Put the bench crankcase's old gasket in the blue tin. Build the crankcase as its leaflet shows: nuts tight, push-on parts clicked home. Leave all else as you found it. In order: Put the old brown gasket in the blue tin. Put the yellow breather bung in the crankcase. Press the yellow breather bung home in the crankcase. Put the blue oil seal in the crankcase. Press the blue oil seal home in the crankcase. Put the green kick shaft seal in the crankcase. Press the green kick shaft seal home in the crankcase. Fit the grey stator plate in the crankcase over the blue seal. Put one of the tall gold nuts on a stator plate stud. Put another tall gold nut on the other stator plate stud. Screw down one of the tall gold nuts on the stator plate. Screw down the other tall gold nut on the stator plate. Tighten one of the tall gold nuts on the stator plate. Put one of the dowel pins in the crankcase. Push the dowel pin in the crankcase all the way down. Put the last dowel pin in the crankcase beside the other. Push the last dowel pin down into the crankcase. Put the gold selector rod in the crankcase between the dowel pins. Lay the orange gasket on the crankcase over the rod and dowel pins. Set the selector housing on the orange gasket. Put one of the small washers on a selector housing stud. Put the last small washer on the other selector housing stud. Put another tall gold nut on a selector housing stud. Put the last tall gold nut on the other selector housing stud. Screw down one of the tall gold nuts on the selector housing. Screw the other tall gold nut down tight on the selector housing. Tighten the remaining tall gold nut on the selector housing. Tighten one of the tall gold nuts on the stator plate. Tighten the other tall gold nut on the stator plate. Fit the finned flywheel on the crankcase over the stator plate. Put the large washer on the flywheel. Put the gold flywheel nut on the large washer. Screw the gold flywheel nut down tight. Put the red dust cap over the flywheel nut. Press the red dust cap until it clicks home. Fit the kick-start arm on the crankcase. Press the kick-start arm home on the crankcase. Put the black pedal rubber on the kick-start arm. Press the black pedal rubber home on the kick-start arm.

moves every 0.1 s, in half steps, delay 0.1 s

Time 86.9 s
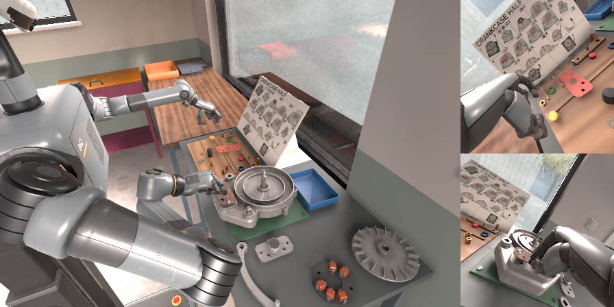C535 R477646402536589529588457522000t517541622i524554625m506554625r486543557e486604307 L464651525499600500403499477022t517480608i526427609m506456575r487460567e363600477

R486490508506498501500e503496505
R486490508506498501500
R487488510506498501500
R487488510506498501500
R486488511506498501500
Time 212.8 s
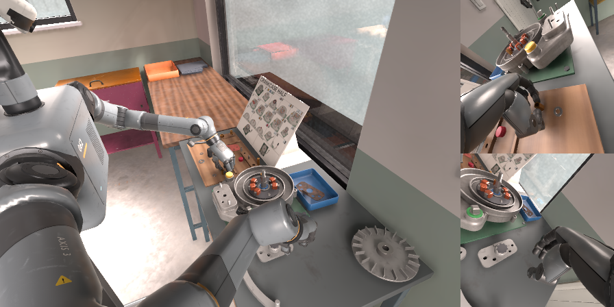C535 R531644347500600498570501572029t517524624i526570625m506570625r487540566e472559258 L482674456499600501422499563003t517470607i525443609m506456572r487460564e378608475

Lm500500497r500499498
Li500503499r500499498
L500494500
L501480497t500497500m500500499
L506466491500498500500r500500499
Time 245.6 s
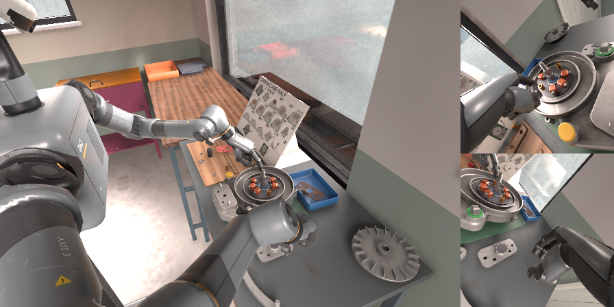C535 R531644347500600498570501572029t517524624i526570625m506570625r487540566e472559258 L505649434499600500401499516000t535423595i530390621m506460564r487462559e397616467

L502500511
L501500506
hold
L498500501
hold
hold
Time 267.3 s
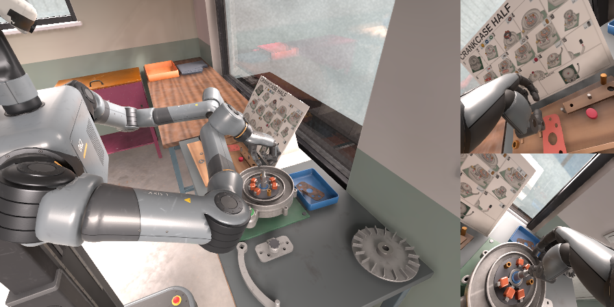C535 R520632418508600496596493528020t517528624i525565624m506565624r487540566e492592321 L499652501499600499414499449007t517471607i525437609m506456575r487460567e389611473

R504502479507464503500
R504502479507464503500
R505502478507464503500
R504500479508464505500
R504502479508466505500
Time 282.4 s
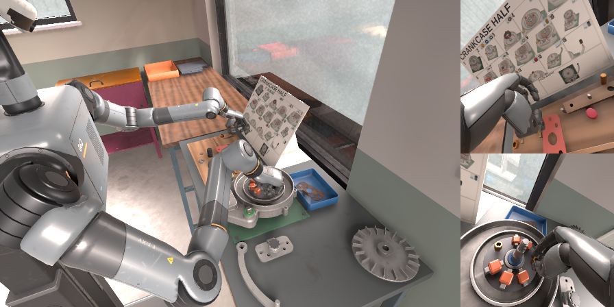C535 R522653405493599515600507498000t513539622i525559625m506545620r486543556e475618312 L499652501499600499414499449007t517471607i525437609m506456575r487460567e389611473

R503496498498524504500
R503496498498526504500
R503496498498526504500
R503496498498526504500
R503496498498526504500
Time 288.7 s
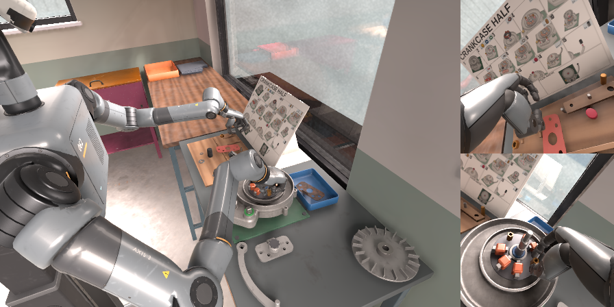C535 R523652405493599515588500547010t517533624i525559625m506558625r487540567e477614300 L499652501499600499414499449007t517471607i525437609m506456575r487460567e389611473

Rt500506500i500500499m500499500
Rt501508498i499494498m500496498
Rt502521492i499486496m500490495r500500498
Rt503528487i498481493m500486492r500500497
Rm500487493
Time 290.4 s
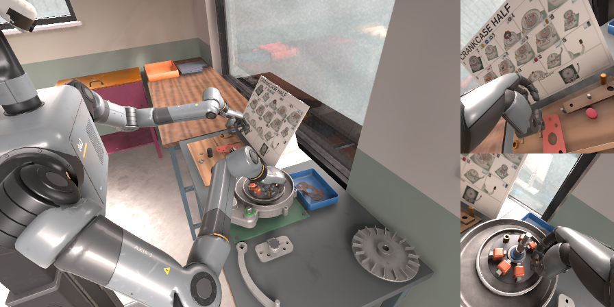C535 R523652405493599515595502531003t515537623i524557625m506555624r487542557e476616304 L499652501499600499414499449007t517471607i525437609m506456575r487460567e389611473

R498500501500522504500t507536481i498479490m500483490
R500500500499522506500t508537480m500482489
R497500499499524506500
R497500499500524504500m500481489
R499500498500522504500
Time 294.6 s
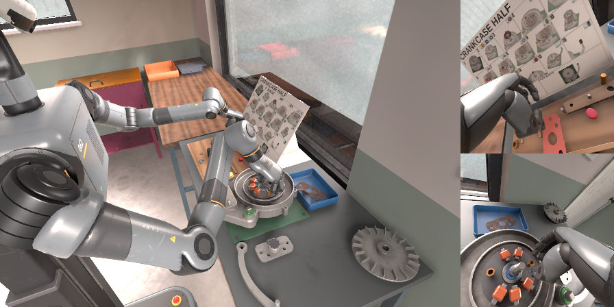C535 R523647405492598517586515451020t516528623i525565625m506565624r487541566e473618327 L499652501499600499414499449007t517471607i525437609m506456575r487460567e389611473

hold
R499488498t501495500i500505500m500505500 L501508494500496500500
R500474496500498500500 L504520491500490500500
R503470486499490498500 L507534484500484500500
R505476474498482497500 L509542480500482500500
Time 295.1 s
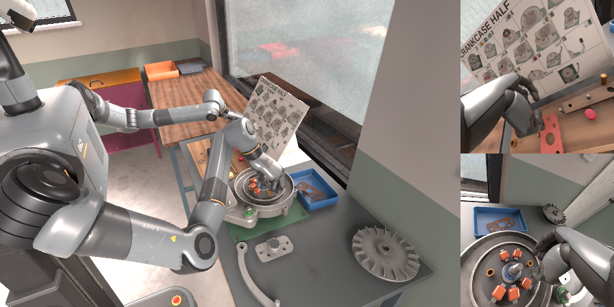C535 R523643405492598517587515453028t517524623i526569625m506569624r487541566e474617326 L499655499499600499416499445007t517471607i525437609m506456575r487460567e390614471

R505486459498476497500e510498447 L508544479502480499500
R507494451496472498500e507498435 L506540480502482499500
R508500448496468498500e504500430 L504532483500486500500
R506500449498466497500 L504524491500492500500
R506498449498466497500 L502516496500496500500
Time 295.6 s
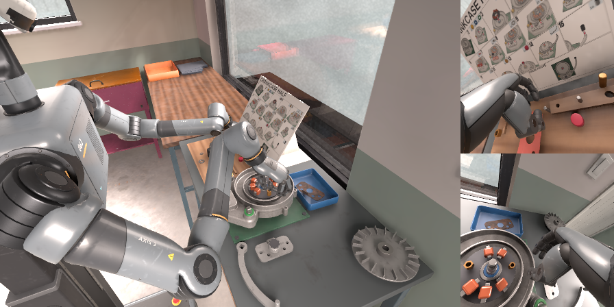C535 R525641392492599512597511477030t517524623i526570625m506570624r487541566e475617308 L501666494499600499426499433007t517471607i525437609m506456575r487460567e393619466

R506498449498466497500 L500510500
R506498449498466497500
R506500449496466498500 L499500498
R507498451496466498500
R507498451498466497500
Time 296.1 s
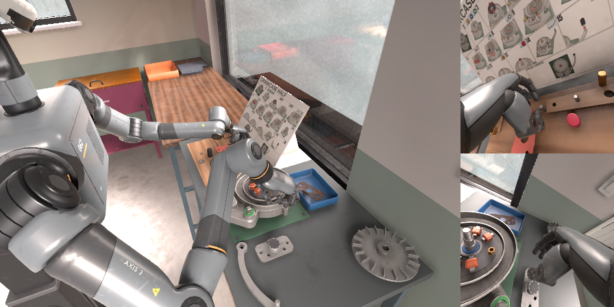C535 R527640378492600506599507509030t517524623i526570625m506570624r487541566e473614289 L501668494499600499427499432007t517471607i525437609m506456575r487460567e394619465

R506500449498466497500
R506500449498468497500e484470435
R506498449498468497500
R506498449498466497500
R507498446497466495500
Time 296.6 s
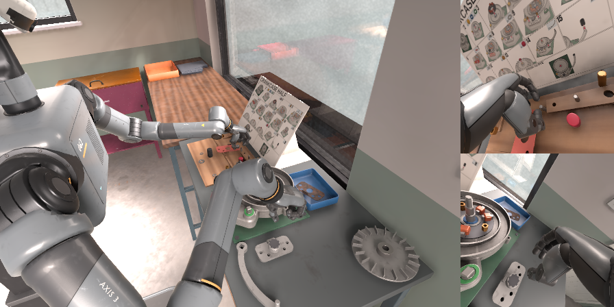C535 R529640364495600502591504541030t517524623i526570625m506570624r487541566e468607272 L501668494499600499427499432007t517471607i525437609m506456575r487460567e394619465

R505498447497466495500
R507498451496468498500
R507498454496472498500
R505500462499476498500
R503504470499480498500
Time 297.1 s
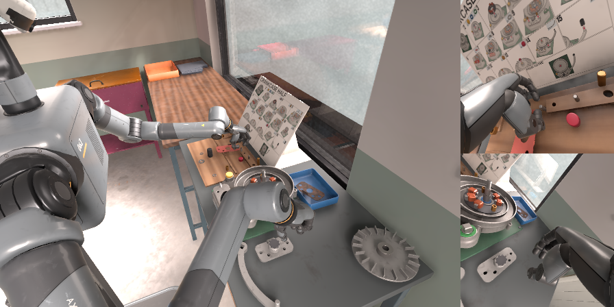C535 R531640351499600498575502566030t517524623i526570625m506570624r487541566e463597260 L501668494499600499427499432007t517471607i525437609m506456575r487460567e394619465

R502510480499488498500
R502516487
R501516494500498500500
R500512500
hold
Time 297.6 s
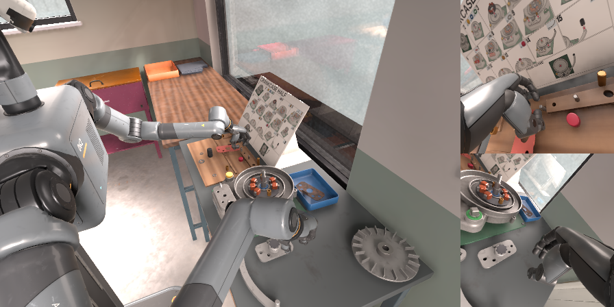C535 R531643347500600498569501572030t517524623i526570625m506570624r487541566e461596258 L501668494499600499427499432007t517471607i525437609m506456575r487460567e394619465

hold
R500500500
hold
L500502500
L500508500501498502500
L501516497
L502518499
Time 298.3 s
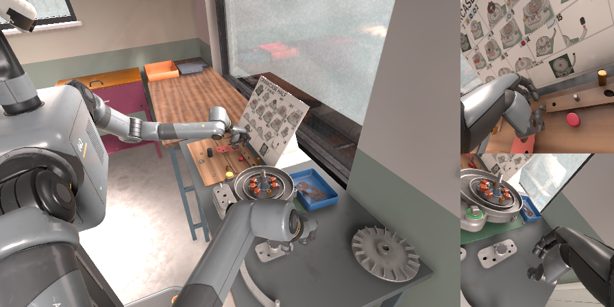C535 R531643347500600498570501572030t517524623i526570625m506570624r487541566e461596258 L501669494499600500427499431007t517471607i525437609m506456575r487460567e394619464

L500518500
L500512500
L498508501
L500504500
hold
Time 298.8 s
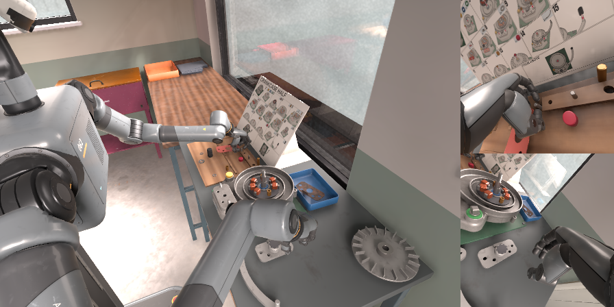C535 R531643347500600498570501572030t517524623i526570625m506570624r487541566e461596258 L501672494498600500427499431007t517471607i525437609m506456575r487460567e395620464

hold
hold
Lt500494500i500505500
hold
hold
Li500505500
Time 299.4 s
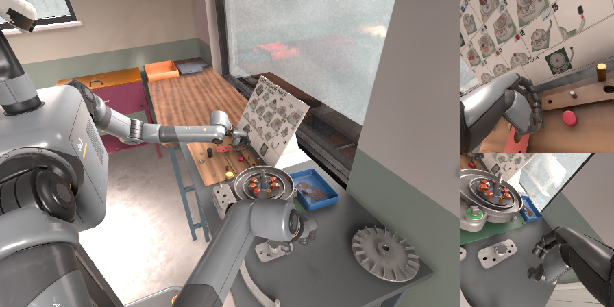C535 R531643347500600498570501572030t517524623i526570625m506570624r487541566e461596258 L502673494498600500427499431000t517465607i525441609m506456575r487460567e395620464

Lt500499500i500505500
Lt500498500i500505500
Lt500501499i500500499
Lt500498498i500501498m500500498r500500498
Lm500500497r500500497
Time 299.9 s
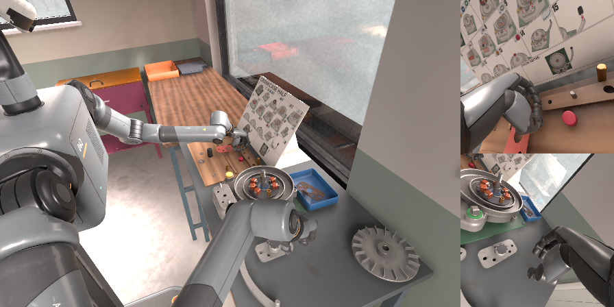C535 R531643347500600498570501572030t517524623i526570625m506570624r487541566e461596258 L502673494498600500427499431000t517465607i525444608m506456575r487460567e395620464

Lt501497499i500503499
Lm500500497r500500497
Lm500500497r500500497
Lm500500497
L500492500m500500497r500499498
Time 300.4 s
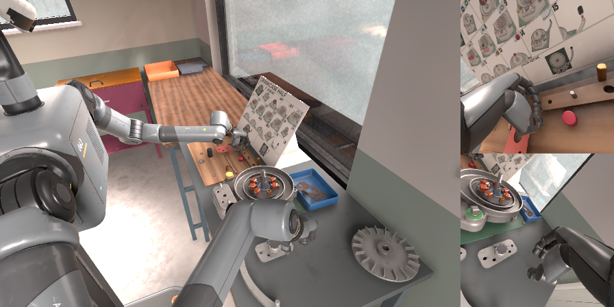C535 R531643347500600498570501572030t517524623i526570625m506570624r487541566e461596258 L502673494498600500427499431000t517464607i525445609m506456570r487460562e395620464

L500478500m500500497r500499498
L498466492500504500500
L495458480500512500500
L492460465500520500500
L491470451500528500500
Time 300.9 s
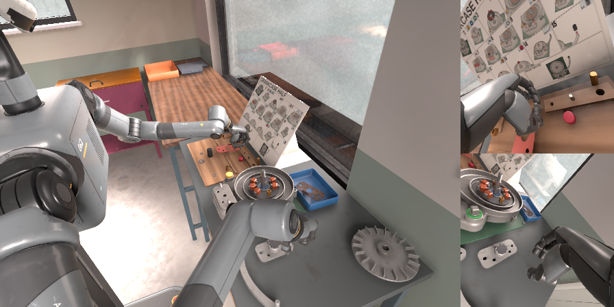C535 R531643347500600498570501572030t517524623i526570625m506570624r487541566e461596258 L501664490499600500422499438000t517465607i525445609m506456567r487459560e392619466

L489480441500532500500
L490482438500536500500
L490482438500536500500e477486516
L490482438498536501500
L487484437498538501500
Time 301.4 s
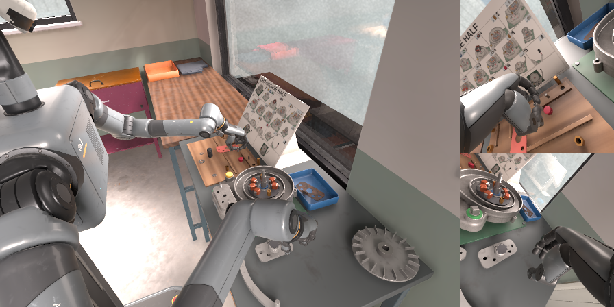C535 R531643347500600498570501572030t517524623i526570625m506570624r487541566e461596258 L498659473499600501406499466000t518465607i525445609m506456567r487459560e385616469

L488482439500538500500
L490482438500536500500
L490482438498536501500
L490482438498536501500
L490480438500536500500
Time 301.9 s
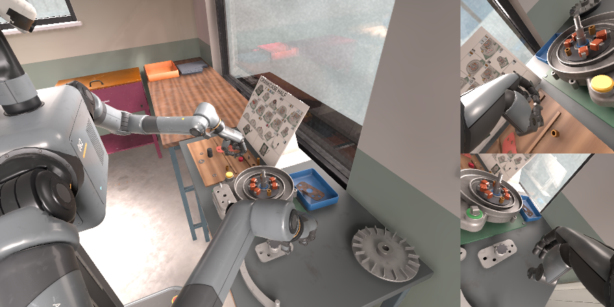C535 R531643347500600498570501572030t517524623i526570625m506570624r487541566e461596258 L495654455499600501400499501000t518465607i525445609m506456567r487459560e383613472

L490482438500536500500
L490482438498536501500
L488482439498536501500
L489482436498536501500
L488484435500536500500
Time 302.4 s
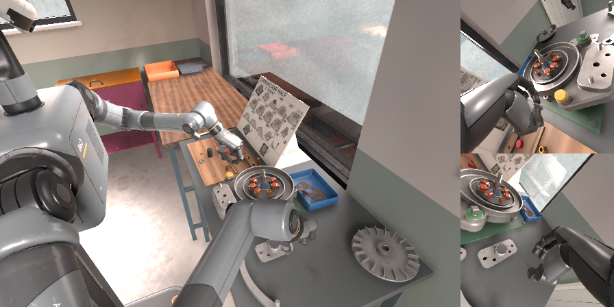C535 R531643347500600498570501572030t517524623i526570625m506570624r487541566e461596258 L492649438499600501407499536000t518465607i525445609m506456567r487459560e385610474

L488488435500536500500
L489492436498536501500
L491496435498536501500
L489500436500536500500
L489500436500536500500
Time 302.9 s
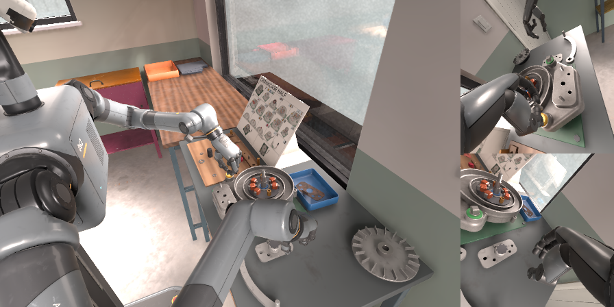C535 R531643347500600498570501572030t517524623i526570625m506570624r487541566e461596258 L489647420500600502424499565000t518465607i525445609m506456567r487459560e392609474

L490498438498536501500
L490498438498536501500
L489500441500536500500
L489500441500534500500
L491498447500530500500
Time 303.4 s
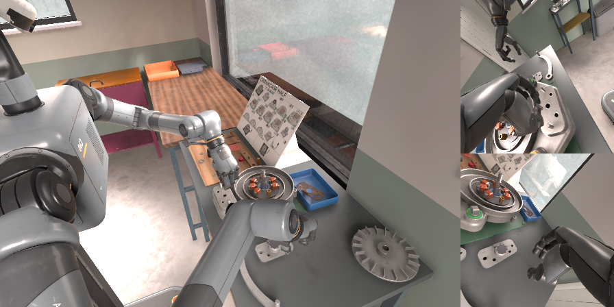C535 R531643347500600498570501572030t517524623i526570625m506570624r487541566e461596258 L486647403500600502451498587000t518465607i525445609m506456567r487459560e402609472

L492500456498524501500
L495506468498518501500
L496514482500512500500
L496518490
L501514497
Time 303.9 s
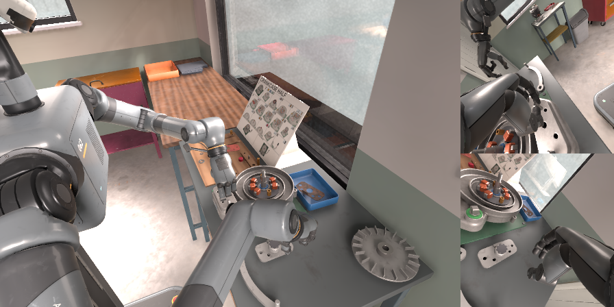C535 R531643347500600498570501572030t517524623i526570625m506570624r487541566e461596258 L485649395500600502465498594000t518465607i525445609m506456567r487459560e406610469

L500508500
hold
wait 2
L500502500
L501508502
L501510502497500499500
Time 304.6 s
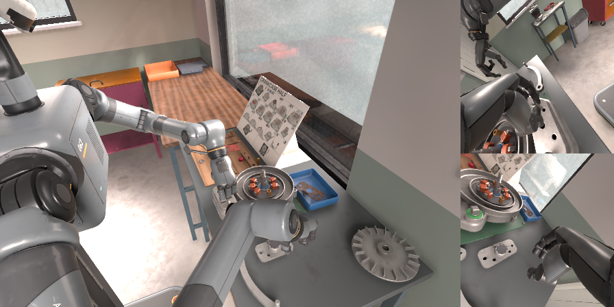C535 R531643347500600498570501572030t517524623i526570625m506570624r487541566e461596258 L485651395500600502465498594000t518465607i525445609m506456567r487459560e406611469

L501510502
L501508502
L501508502
L500508500
L500508500
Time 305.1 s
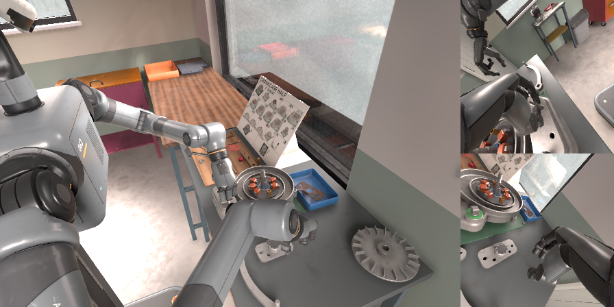C535 R531643347500600498570501572030t517524623i526570625m506570624r487541566e461596258 L485653396500600500465500594000t518464607i525445608m506456567r487459560e405612469

hold
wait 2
Lt500499500
Lt500499500i500501500
Lt500501500i500499500
Lt500502500i500498500
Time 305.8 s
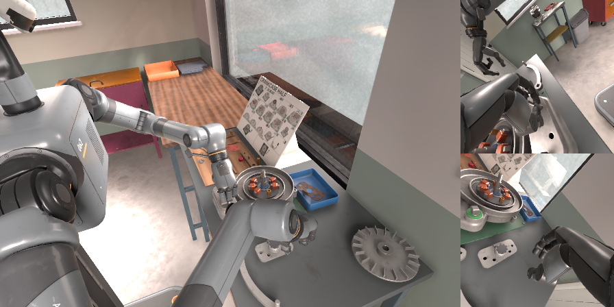C535 R531643347500600498570501572030t517524623i526570625m506570624r487541566e461596258 L485654395500600500465500594000t517464607i525445608m506456567r487459560e405612469

Lt500503500i500497500
Lt500503500i500497500
L500500500t500504500i500494500m500500503r500501502
Lm500500505r500501504
Lt500502501m500500506r500501505
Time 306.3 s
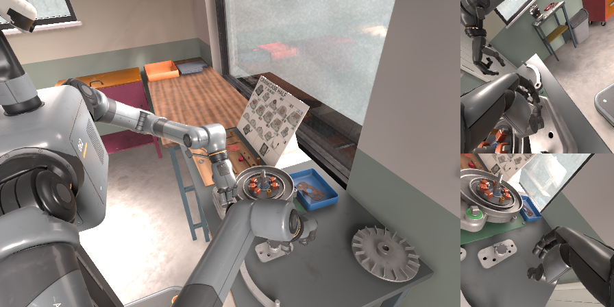C535 R531643347500600498570501572030t517524623i526570625m506570624r487541566e461596258 L485654396500600500465500594004t517469607i525439608m506456568r487459561e405612469

Lt500501501m500500505r500500504
Lt500501501r500500503
hold
Lm500500501
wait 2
Lt500495500i499504501
hold
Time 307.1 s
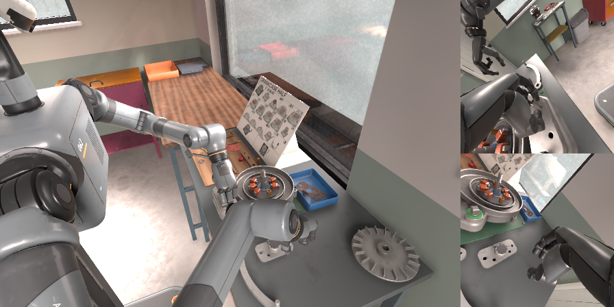C535 R531643347500600498570501572030t517524623i526570625m506570624r487541566e461596258 L485654396500600500465500594007t517471608i525437608m506456575r487460566e405612469

Li499505500
Lt500497500i500500499
Lt500498500
Lt500498500i500499500
Lt500497500
Lt500496500
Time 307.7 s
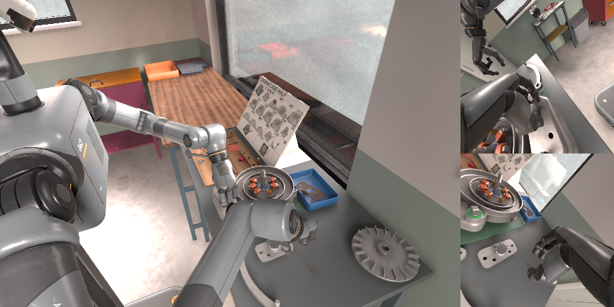C535 R531643347500600498570501572030t517524623i526570625m506570624r487541566e461596258 L485654396500600500465500594000t517464608i525439609m506456575r487460566e405612469

Lt500496500
Lt500496500
Lt500500499i500502499
Lt501498498i500505498m500500498r500500499
Lt501496497i499507497m500500497r500500497
Lt501497498i500504498
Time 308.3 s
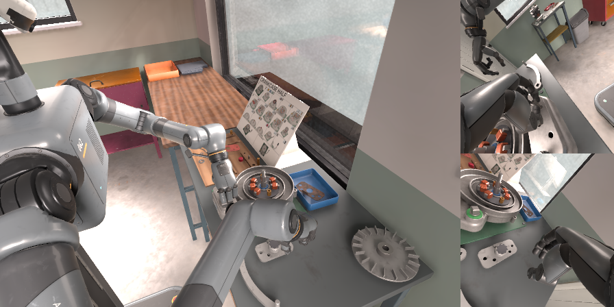C535 R531643347500600498570501572030t517524623i526570625m506570624r487541566e461596258 L485654396500600500465500594000t517462607i525441609m506456574r487460566e405612469

Lt500498499i500501500m500500497r500500497
Lm500500497r500500497
Lm500500497
Lt501498499i500502499m500500497r500499498
hold
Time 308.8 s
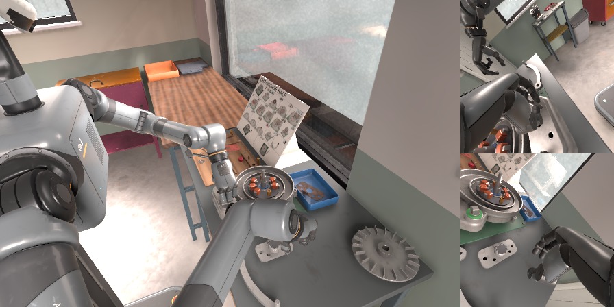C535 R531643347500600498570501572030t517524623i526570625m506570624r487541566e461596258 L485654396500600500465500594000t517461607i525442609m506456569r487460561e405612469

hold
L500498500
L500496500501500502500
L500494500m500500501
L500496500
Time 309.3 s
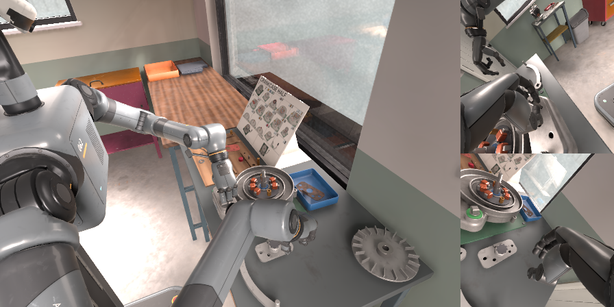C535 R531643347500600498570501572030t517524623i526570625m506570624r487541566e461596258 L485654396499600501465499594000t517461607i525442609m506456568r487459560e406612469

L500496500
L500494500
L500488500
L498480501
L497476499
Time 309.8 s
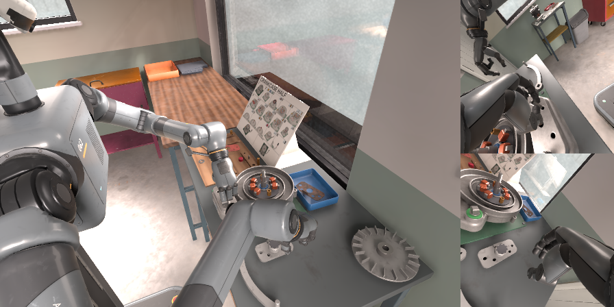C535 R531643347500600498570501572030t517524623i526570625m506570624r487541566e461596258 L485651396500600501465499594000t517461607i525442609m506456569r487459560e406611469

L499476498
L500480500
L500486500
L500494500
L500498500
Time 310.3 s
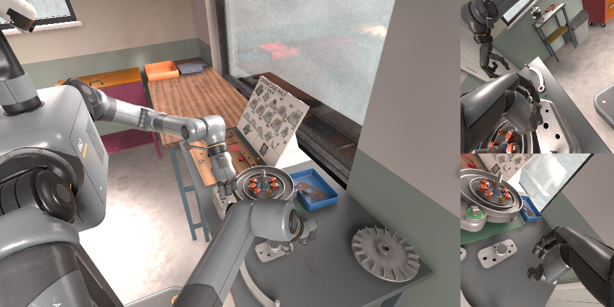C535 R531643347500600498570501572030t517524623i526570625m506570624r487541566e461596258 L485646396500600501465499594000t517461607i525442609m506456569r487459560e407609470

hold
hold
L499510503498500501500
L499520506
L499522506
L500520504
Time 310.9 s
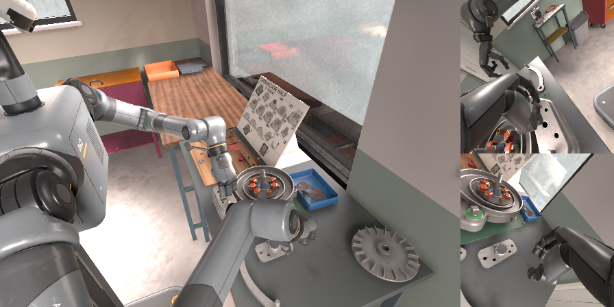C535 R531643347500600498570501572030t517524623i526570625m506570624r487541566e461596258 L485649396499600500465499594000t517461607i525442609m506456569r487459560e406610470

L501514502
L500508500
L499504498
hold
hold
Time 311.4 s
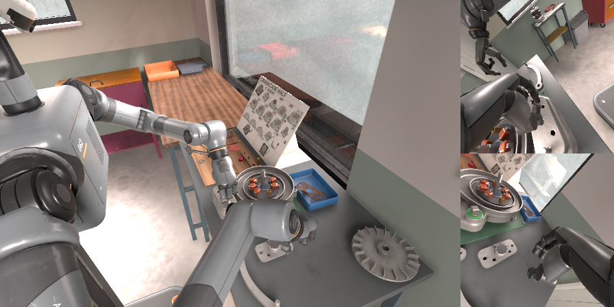C535 R531643347500600498570501572030t517524623i526570625m506570624r487541566e461596258 L485652397499600500465500594000t517461607i525442609m506456569r487459560e406611469

hold
L498502501
L497508499
L499510498
L499510498502500499500
L499508498
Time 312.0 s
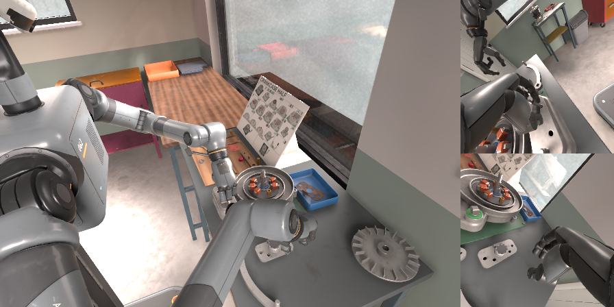C535 R531643347500600498570501572030t517524623i526570625m506570624r487541566e461596258 L485654396499600501465499594000t517461607i525442608m506456569r487459560e405611469

L499506498
L500508500
L501510502
hold
hold
